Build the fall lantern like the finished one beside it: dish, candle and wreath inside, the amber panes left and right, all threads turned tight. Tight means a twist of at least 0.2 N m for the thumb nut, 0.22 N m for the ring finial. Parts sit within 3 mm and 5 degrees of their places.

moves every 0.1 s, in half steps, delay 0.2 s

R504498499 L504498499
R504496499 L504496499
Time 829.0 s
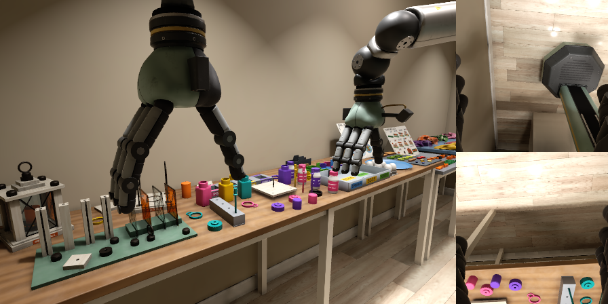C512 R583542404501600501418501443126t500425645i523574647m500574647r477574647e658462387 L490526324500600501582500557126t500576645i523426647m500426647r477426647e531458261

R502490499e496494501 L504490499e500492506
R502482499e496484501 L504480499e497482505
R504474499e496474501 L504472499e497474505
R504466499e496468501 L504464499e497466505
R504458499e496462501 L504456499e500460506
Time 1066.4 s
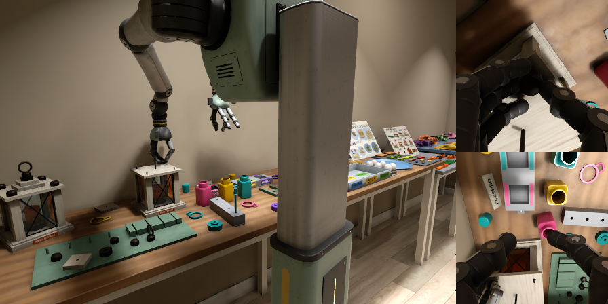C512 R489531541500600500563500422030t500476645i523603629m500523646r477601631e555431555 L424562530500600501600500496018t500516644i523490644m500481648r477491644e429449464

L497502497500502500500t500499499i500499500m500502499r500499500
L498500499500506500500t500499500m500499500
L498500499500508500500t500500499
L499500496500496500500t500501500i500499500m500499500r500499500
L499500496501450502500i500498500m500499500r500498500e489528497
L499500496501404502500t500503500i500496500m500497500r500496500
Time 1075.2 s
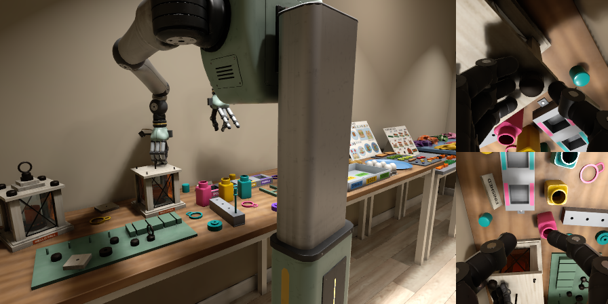C512 R489531541500600500563500422030t500476645i523603629m500523646r477601631e556431555 L424563530500600501489499599031t500525644i523478646m500476647r477478647e424466460

L501498496500382500500e509506502
L501498496500384500500i500499500e507502504
L501498496500384500500e506502507
L501496498500384500500e508500506
L499496498500382500500e509500502
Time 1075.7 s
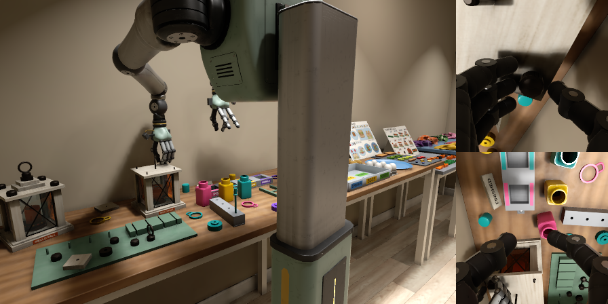C512 R489531541500600500563500422030t500476645i523603629m500523646r477601631e555431555 L424563530500600501407500536030t500525644i523477646m500477647r477477647e424468460

L501500496500384500500e507504504
L501500496500384500500e506504500
L501498496500382500500e507502502
L501496496500380500500e507502502
L501498496500384500500e507504502
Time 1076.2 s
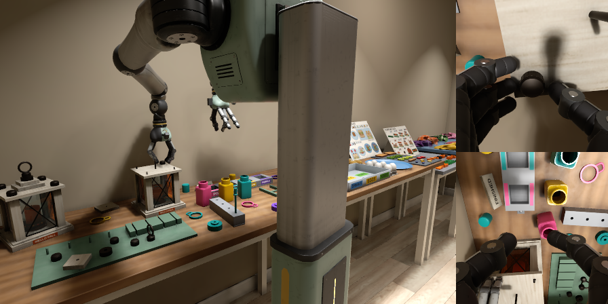C512 R489531541500600500563500422030t500476645i523603629m500523646r477601631e555430555 L424563530500600501425500434030t500525644i523477646m500477647r477477647e424468460

L501498496500384500500e505502505
L501498496500384500500e506500507
L501498496500382500500e507500502
L499498496500384500500e507502504
L499500496500390500500
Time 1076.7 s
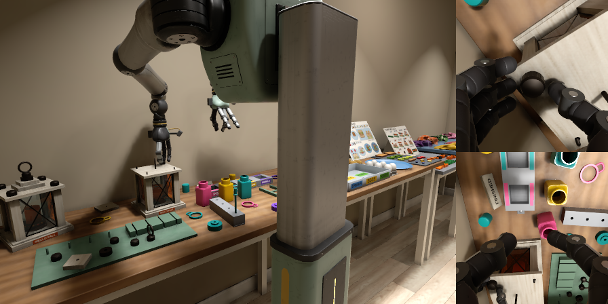C512 R489531541500600500563500422030t500476645i523603629m500523646r477601631e555431555 L424563530500600501523501403030t500525644i523477646m500477647r477477647e424468460

L501500496500432500500
L501500496502474499500
hold
hold
Li500501500m500502500r500502500
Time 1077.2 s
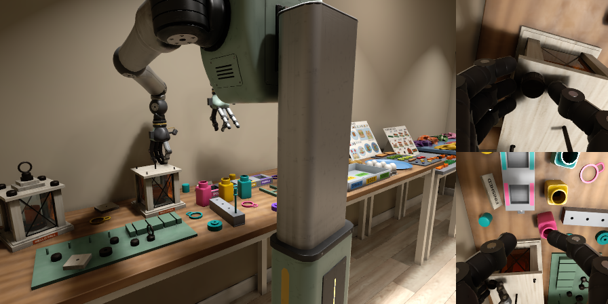C512 R488531541500600500563500422030t500476645i523603629m500523646r477601631e555431555 L423563530500600501577501436030t500525644i523477646m500477647r477477647e424470459

Lt500496500i500505500m500505500r500505500
Lm500505500
Lm500505500r500505500
Lt500496500i500505500m500505500r500504500
Lt500501500i500501500m500501500r500501500
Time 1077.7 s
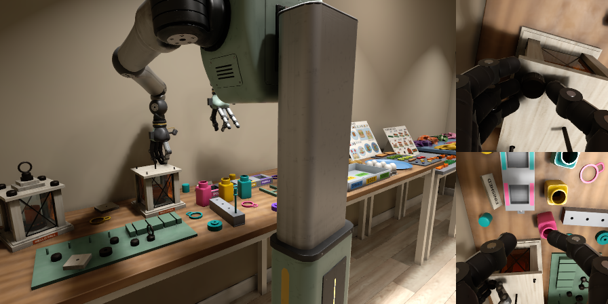C512 R489531541500600500563500422030t500476645i523603629m500523646r477601631e555431555 L424563530500600501577501436023t500522644i523481646m500481647r477482647e424470459

Lt500489496i500505498m500506498r500505498
Lt500478490i500510496m500512495r500511495
L501498496500508500500t500471486i500514494m500516493r500514494
L500498494501548502500t500475488i500510496m500517493e506476507
L498498494501590502500t500478490i500506498m500520492
